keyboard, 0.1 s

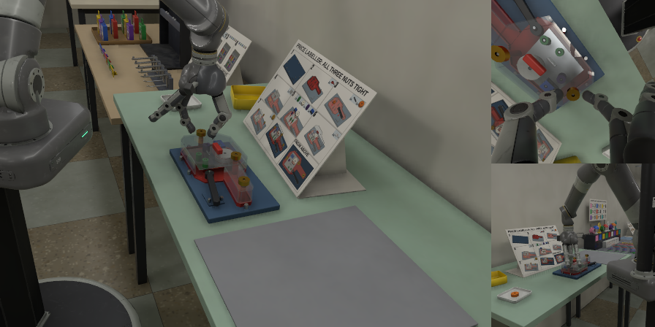R -70 504 1017, 0 100 0, -94 0 34, 34, tips 0 -30 176, 30 123 158, 0 28 178, -30 123 158. Base. Camera 1450, 5 51 86, 100 -9 0

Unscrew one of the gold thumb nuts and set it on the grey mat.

> x10
